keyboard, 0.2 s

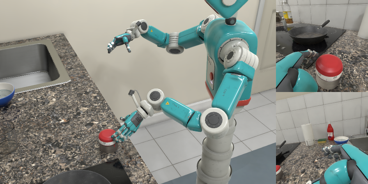R -78 514 1114, -1 41 -91, -99 -13 -5, 63, tips 10 -8 81, 14 69 82, 3 70 83, -8 70 80, -19 69 68. L -78 653 802, -79 59 17, 21 0 98, 63, tips 10 20 74, 14 -80 76, 3 -80 76, -8 -80 74, -19 -77 61. Camera 716, -1 54 84, 100 1 0

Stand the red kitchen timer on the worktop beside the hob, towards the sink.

L> a14 f18 s7 thumb 0 -2 2
